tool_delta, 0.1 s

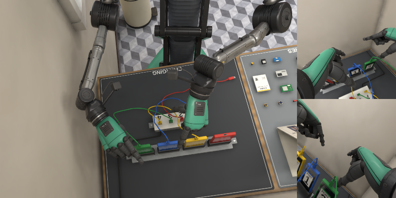R -119 771 121, 48 78 -41, 39 -61 -69, 70, tips 15 -13 123, 15 101 125, 6 43 74, -10 40 66, -22 39 59. L 15 762 189, -45 89 -10, -12 5 99, 72, tips 15 12 123, 15 -105 124, 6 -43 74, -10 -40 66, -21 -39 59. Base. Camera 1021, -9 93 35, 100 10 0

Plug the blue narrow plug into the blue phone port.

R500500500500500500493t500509501i500498500m500500500r500500500l501500499 L499501501500500500495t500492502i499503501m500500500l500500500
